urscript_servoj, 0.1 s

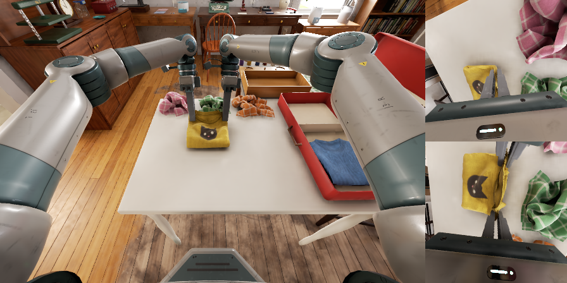R joints 100 10 -110 57 -54 94 -46, 660 -53 40, -38 6 -92, 93 1 -38, 9. L joints 93 15 -93 60 112 -102 -42, 660 84 41, -38 -6 -92, 92 -1 -38, 8. Torso joints 533. Base. Head 0 48. Camera 136 0 476, 66 0 -75, 0 -100 0
servoj([1.7412, 0.1671, -1.9146, 1.0034, -0.9471, 1.6365, -0.8070]) # right
rq_move(238) # right
servoj([1.6191, 0.2535, -1.6274, 1.0483, 1.9539, -1.7803, -0.7414]) # left
rq_move(240) # left
set_torso([0.533])
set_base([0.000, 0.000, 0.0000])
set_head([-0.0007, 0.8378])

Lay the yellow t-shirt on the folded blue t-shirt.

servoj([1.8003, 0.2173, -1.9243, 1.1424, -0.9592, 1.5531, -0.7427]) # right
rq_move(247) # right
servoj([1.6522, 0.3094, -1.6162, 1.1878, 1.9325, -1.7233, -0.6706]) # left
rq_move(245) # left
